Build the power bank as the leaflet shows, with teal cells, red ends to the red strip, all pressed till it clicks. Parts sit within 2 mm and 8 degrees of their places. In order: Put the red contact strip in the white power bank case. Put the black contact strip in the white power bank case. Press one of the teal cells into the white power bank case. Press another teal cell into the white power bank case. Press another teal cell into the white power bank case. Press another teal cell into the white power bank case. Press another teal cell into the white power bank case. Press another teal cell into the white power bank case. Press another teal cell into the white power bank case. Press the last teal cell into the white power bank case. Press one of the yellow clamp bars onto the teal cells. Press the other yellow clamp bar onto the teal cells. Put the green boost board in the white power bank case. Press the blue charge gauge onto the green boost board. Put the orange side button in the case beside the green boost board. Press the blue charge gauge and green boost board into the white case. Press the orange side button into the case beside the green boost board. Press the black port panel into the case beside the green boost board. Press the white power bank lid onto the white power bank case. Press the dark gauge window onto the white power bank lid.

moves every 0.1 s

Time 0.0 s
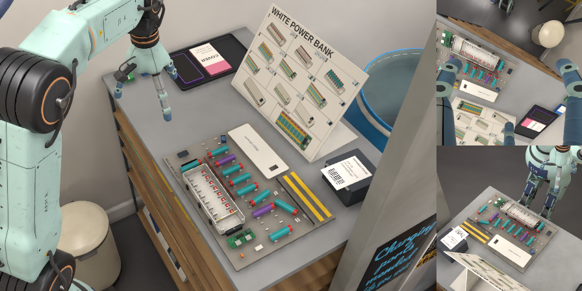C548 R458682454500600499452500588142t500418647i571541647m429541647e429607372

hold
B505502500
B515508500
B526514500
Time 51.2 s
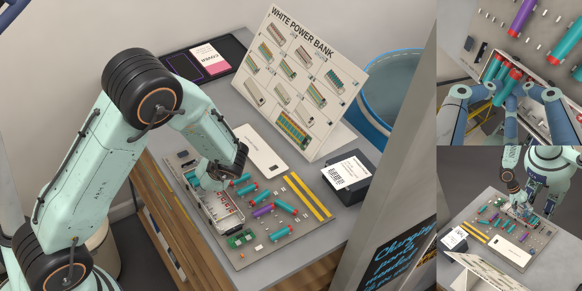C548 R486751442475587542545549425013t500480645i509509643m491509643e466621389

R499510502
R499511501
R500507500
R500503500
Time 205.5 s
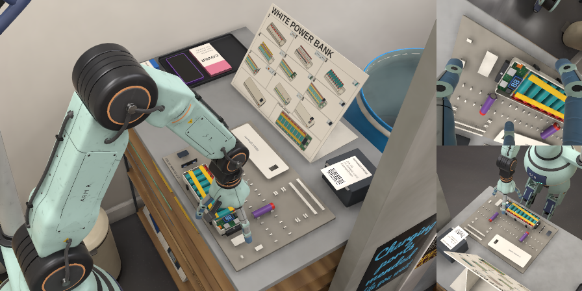C548 R503747414505600504449499586142t500418647i570541647m430540647e458614382

Rt500499499
Rt500513500i490494500m510494500
R500500500500501500500t500513500
R500500500500502500500t500511499i492495499m509495499
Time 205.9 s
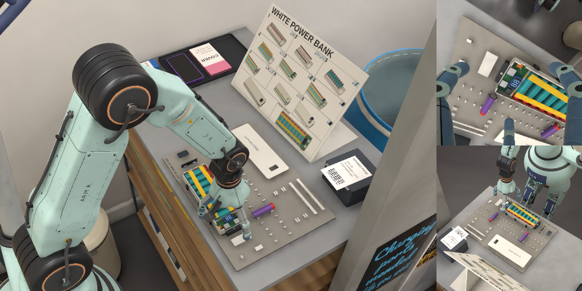C548 R503747414505600504450499587125t500430647i561535648m439535647e458614382

R500500501500502500500t500507499i492496499m508495499
R500500501500502501500t500505500i491495500m509495500
R500500501500503501500t500505500i491495500m510494500
R500500501501504501500t500506500i491494500m510494500
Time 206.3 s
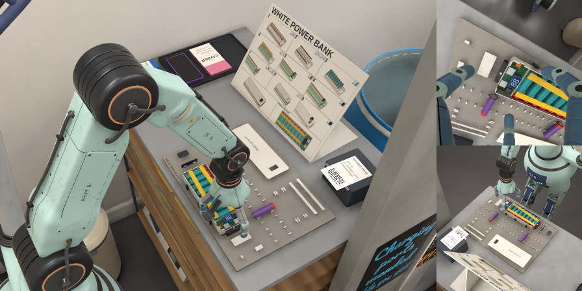C548 R503747414504600504454499589104t500437647i551530647m450529647e458614382

R500500501501504501500t500507500i491494500m510494500
R500500500500504501500t500508500i491494500m510494500
R500500501500504501500t500508500i490495498m510494496
R500500501501505501500t500508500i490495494m510494492
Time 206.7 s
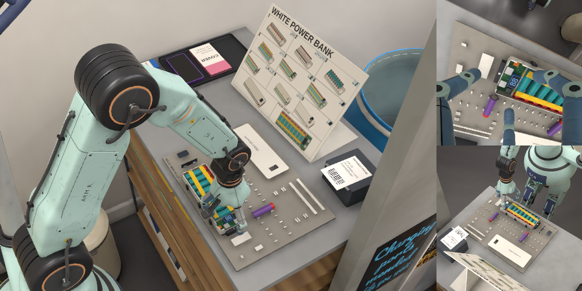C548 R503747415503600504460498591078t500447647i539523646m463521644e458614383

R500500501501505501500t500508500i489494490m512494487
R501500501500505501500t500511497i489493488m510494490
R501500501500505501500t500512493i490494492m509495494
R500500501500505501500t500512490i491495496m509495498
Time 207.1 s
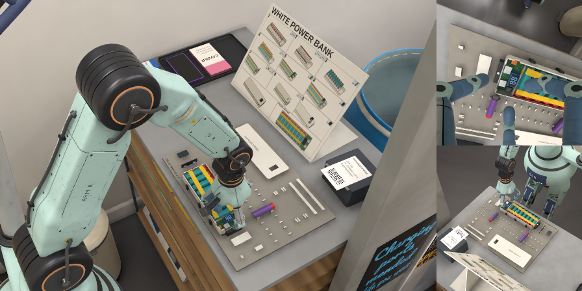C548 R503747415502600504467497594048t500461642i526515634m476514633e459615383

R499500501500505501500t500512489i492495498m510494499
R499500501501505501500t500510493i495497499m505497500
R500500501501505501500t500507497i495497500m504498500
R500500501500504501500t500505499i495498500m502499500
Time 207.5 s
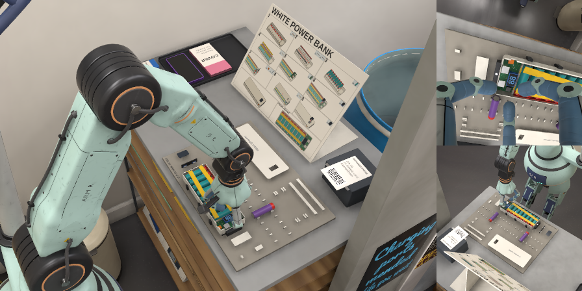C548 R503747416501600505474495597029t500473633i519510633m483510633e459615383

R500500501500505501500t500505500
R500500501500505501500t500504500
R501500501500505501500t500504499i498499499m502499499
R501500502501505501500t500508496i491494494m510494494
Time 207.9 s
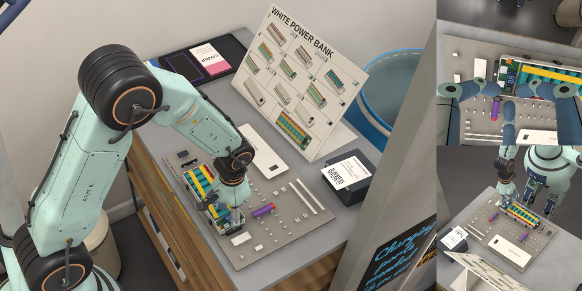C548 R503747416500600505482495598021t500479632i515509632m485509632e460615383

R500501501501505501500t500503499i497498498m503498498
R500501501500505501500t500507497i492495495m508495495
R500500501500505501500t500500502i505503503m495503503
R500500501500505502500t500499502
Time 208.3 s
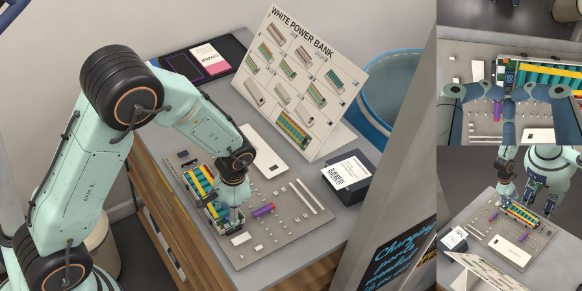C548 R503747417499600505489494599012t500484631i511506630m489506630e460616383

R500500501500504502500
R500501501500504501500
R500501501500504500500
R500503501500504501500
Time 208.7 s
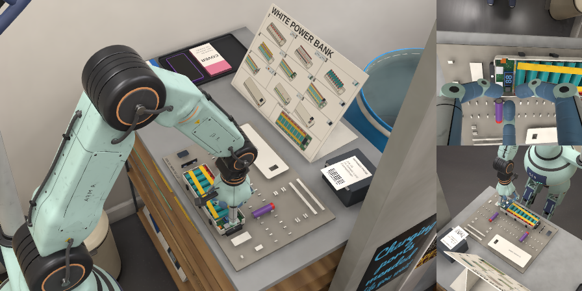C548 R503748417497600505496494600019t500482632i515509632m485509632e461616384

R500505501501504501500
R500506500
R500507500500501500500
R500506500
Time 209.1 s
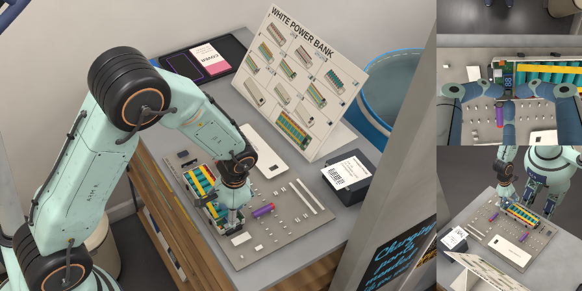C548 R503750417497600506499494600019t500482632i515509632m485509632e462617385

R500505500500501500500
R500503500
hold
hold
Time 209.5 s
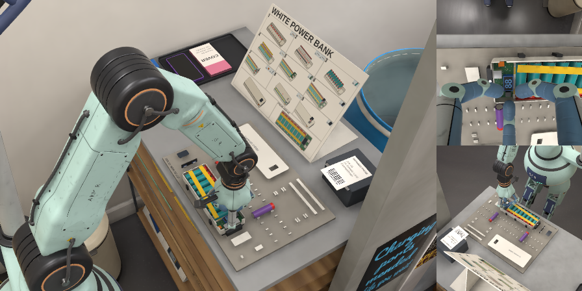C548 R503751417497600506500494600019t500482632i515509632m485509632e463618385

R500506500
R500511500500499501500
R500511500
R500509500
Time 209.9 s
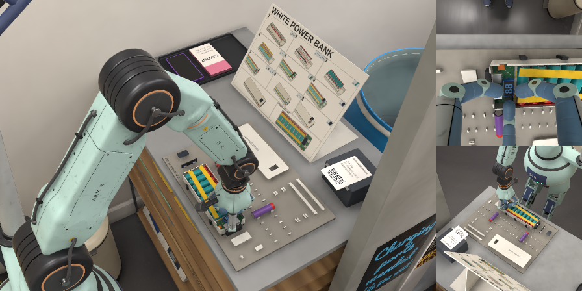C548 R503755417496600506499494600019t500482632i515509632m485509632e466620387

hold
hold
R500501500
Rm499501501
Rt500505500i496498500m503498501
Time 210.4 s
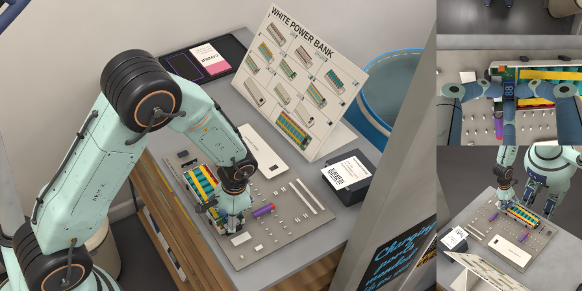C548 R503756417496600506499494600019t500482632i515509632m485509632e466620387

hold
Rt500501500i500500501m504498500
Rt500501499i498498499m501499499
Rt500504497i495496496m504498497
Rt500507496i492494494m507496495
Rt500508495i491494493m508496494
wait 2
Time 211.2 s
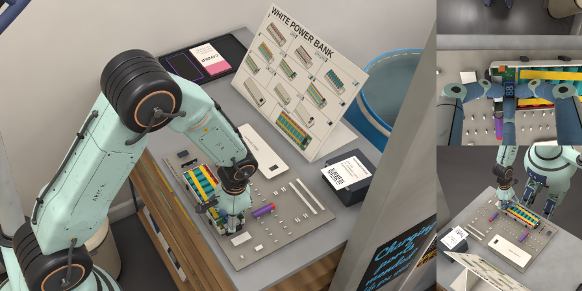C548 R503756417496600506499494600016t500484633i515509632m488507632e466620387

Ri491494494
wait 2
R500500501
R500499501
R500498501
R500497501
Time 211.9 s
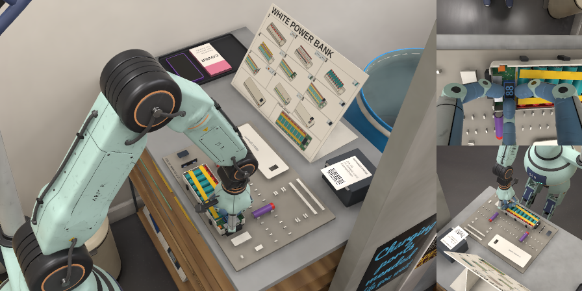C548 R503756417496600506499494600015t500484633i514509633m488507632e466620387

hold
hold
R500499500
hold
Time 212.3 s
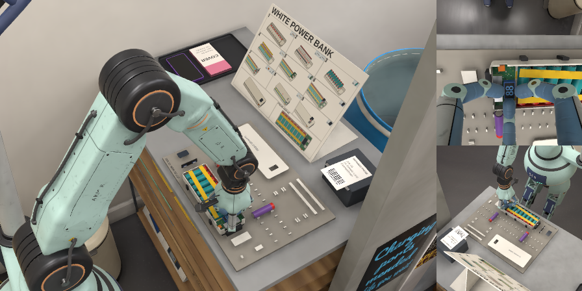C548 R503755417496600506499494600015t500484633i514509633m488507632e466620387

hold
R500499501t500505496i494494495m504498497
R500498501
R500497500t500506496i493494494
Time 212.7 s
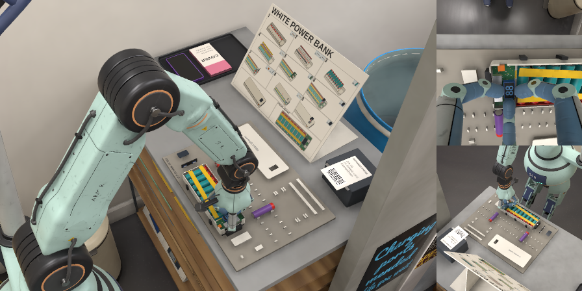C548 R503754417496600506499494600015t500483633i514509633m488506632e465620386

R500497500m505498497
R500498500
Ri492494494
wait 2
R500498500t500507496i492493494
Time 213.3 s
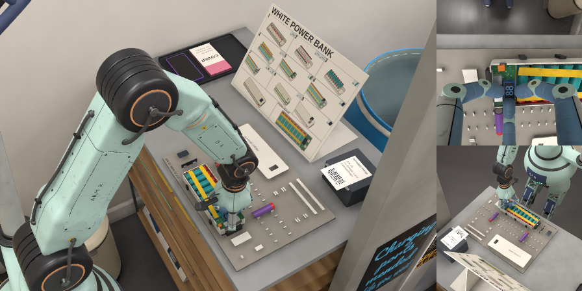C548 R503754417496600506499494600015t500483633i514509633m488507632e465619386

R500497500
R500497500i491493493m506497496
R500497500
R500497500
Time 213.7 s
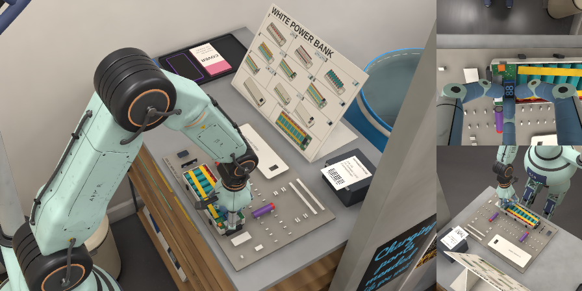C548 R503752417496600506499494600015t500483633i514509633m488507632e464619386

R500496500t500508495
R500495500i491492493
R500496500
hold
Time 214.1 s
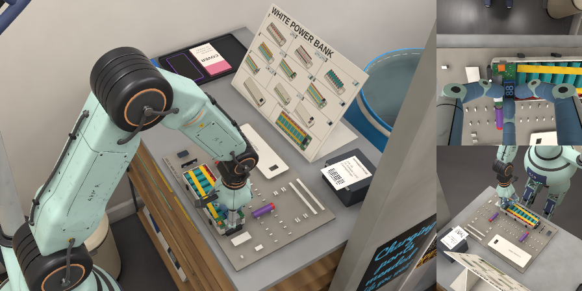C548 R503751417496600506499494600015t500483633i514509633m488507632e463618385

R500499500
hold
hold
R505498500499505500500
R512497500498512500500
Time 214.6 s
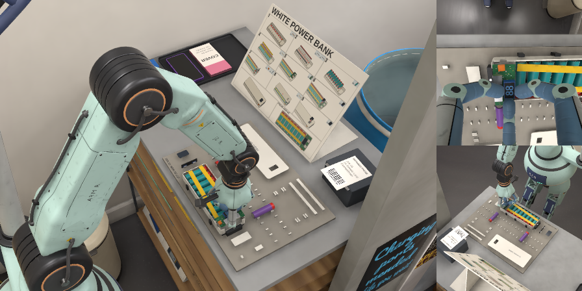C548 R504750417496600506502494600015t500483633i514509633m488507632e463618385

R520498500498520499500
R527499500498526499500
R531500500498531498500
R534500499498534497500
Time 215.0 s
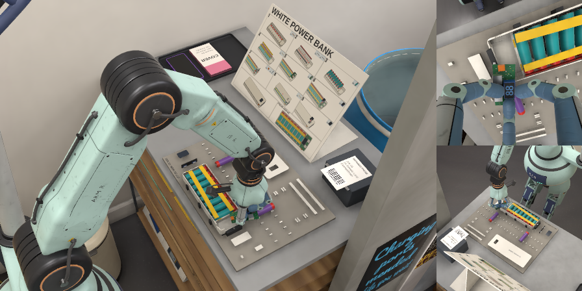C548 R515749417499600503538497593015t500483633i514509633m488507632e467620386

R534500499498535497500
R534499500499535497500
R535500500500535497500
R534500499500534497500
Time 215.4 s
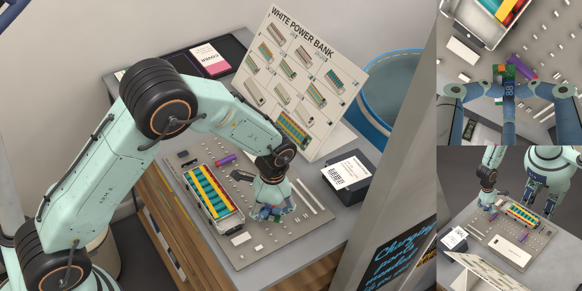C548 R530749417504600500579497561015t500483633i514509633m488507632e473625387

R535500500500535496500
R533501500500534495500
R529507499501530496500i491491492m506498497
R524512499501524497500
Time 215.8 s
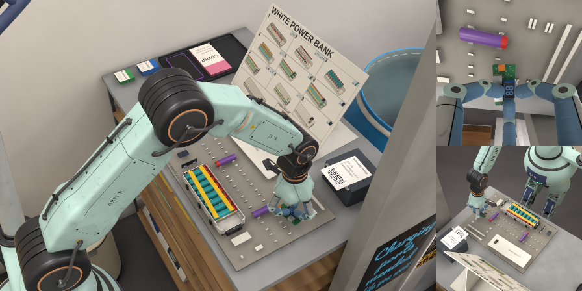C548 R544751417509600497598492515015t500483633i514509633m488507632e480632389

R515514500501515497500
R506513501500506498500
R501507500500501499500
hold
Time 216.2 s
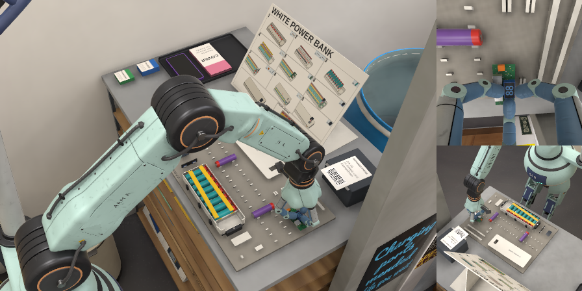C548 R549756417510599496599490502015t500483633i514509633m489507632e483636390

hold
hold
R499500501497500499500
R499500502494500497500
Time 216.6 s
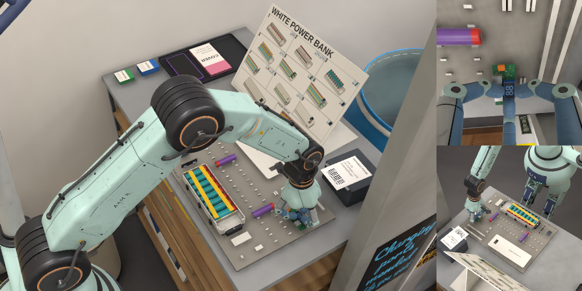C548 R548756417511599495599489502015t500483633i514509633m489507632e483636390

R499500502493500496500
R498500502493500496500
R498501502493500497500
R499501502493500496500
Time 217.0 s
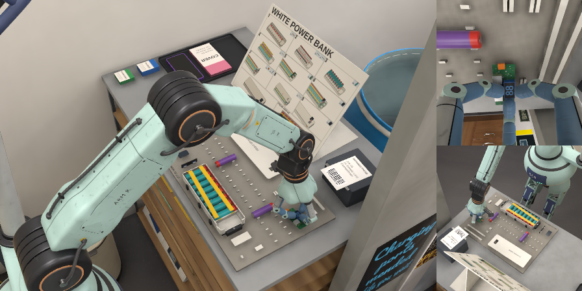C548 R548756418517597485599484503015t500483633i514509633m489507632e482637394

R499500502493500496500
R499500502493500496500
hold
R500500501498500499500
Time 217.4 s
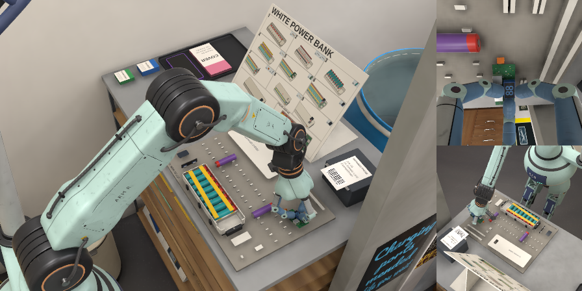C548 R548756418522595476598479505015t500483633i514509633m489507632e481638397

hold
hold
hold
Rm505498498
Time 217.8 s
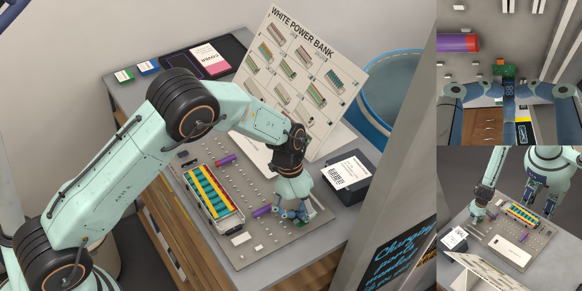C548 R548756418522595476598479505015t500483633i514509633m489507632e481638397

hold
hold
hold
hold
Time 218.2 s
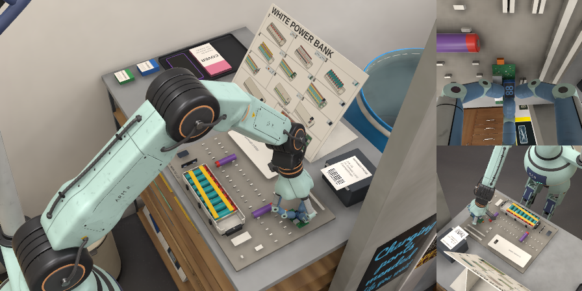C548 R548756418522595476598479505015t500483633i514509633m489507633e481638397

hold
hold
R499500501
R498499503
R498499504
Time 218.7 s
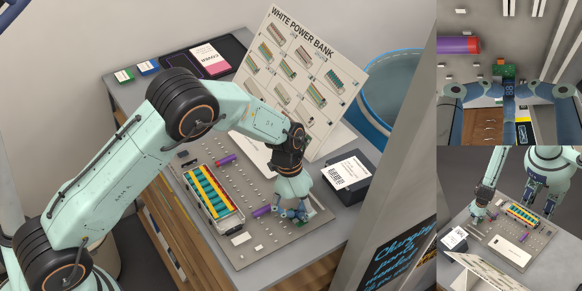C548 R547756419522595476598479505015t500483633i514509633m489507633e481638398

R498500505
R498500508
R497500510
R497500511
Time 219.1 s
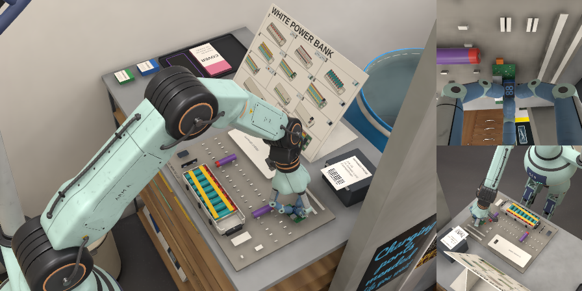C548 R546756423522594476598479505015t500483633i514509633m489507633e480638399

R497500511
R497500511
R497500510
R497500507
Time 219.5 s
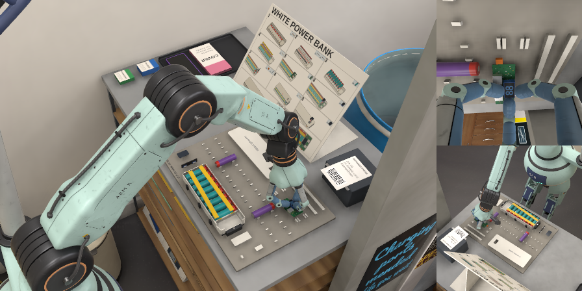C548 R545756427522594476598479505015t500483633i514509633m489507633e480639401

R498500505
hold
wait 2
R500500501
R500500503
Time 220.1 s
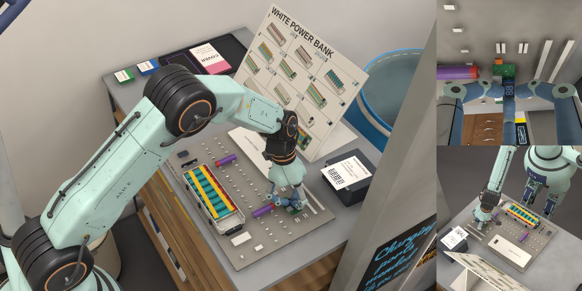C548 R545756428522594476598479505015t500483633i514509633m489507633e479639402

R499500504
R498500505
R499500504
R499500503
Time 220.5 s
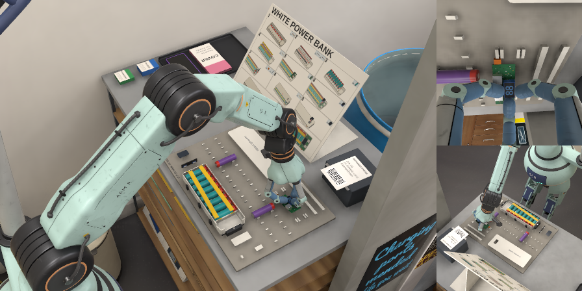C548 R544756430522594476598479505015t500483633i514509633m489507633e479640403

hold
hold
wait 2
R500500501i491490492
hold
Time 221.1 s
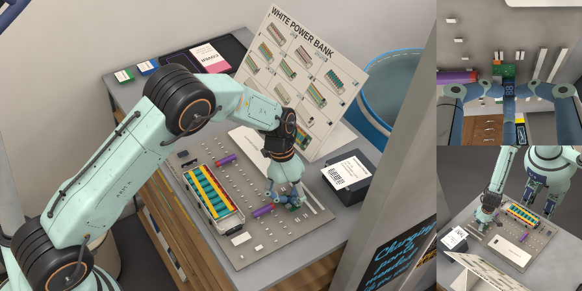C548 R544756431522594476598479505015t500483633i514509633m489507633e479640403

hold
R500499500
hold
R500499500
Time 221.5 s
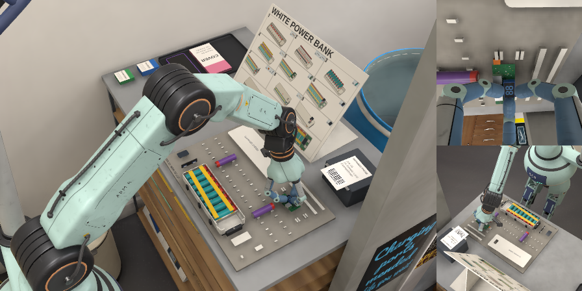C548 R544755431522594476598479505015t500483633i515509633m489506633e479640403

R500499500
hold
R500499500
hold
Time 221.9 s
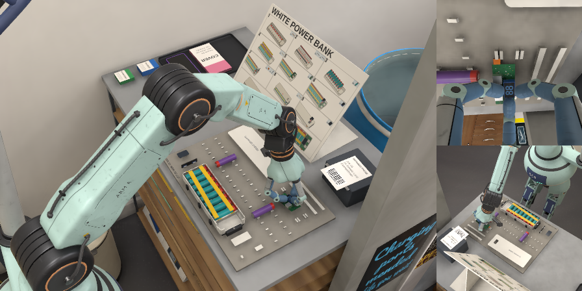C548 R544755431522594476598479505015t500483633i515509633m489506633e479640403

hold
hold
hold
hold
R500499500
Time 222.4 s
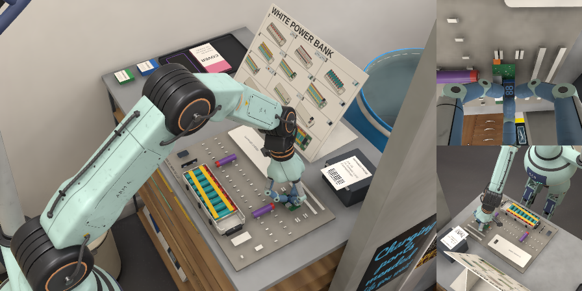C548 R544755431522594476598479505015t500483633i515509633m489506633e479640403

hold
hold
hold
R499499500
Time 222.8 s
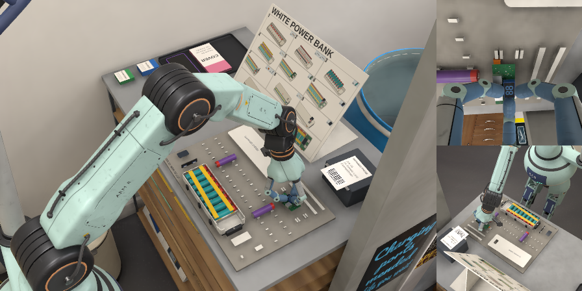C548 R544755431522594476598479505015t500483633i515509633m489506633e479640403

R499499501
hold
hold
hold
